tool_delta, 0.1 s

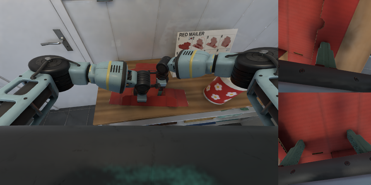R 136 540 386, 1 100 0, 0 0 100, 100. L 16 516 290, 0 99 15, -1 15 -99, 0. Base. Head 0 57. Camera 554, 0 84 54, 100 0 0

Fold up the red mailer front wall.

R500497515500500499501 L499500507499500500501
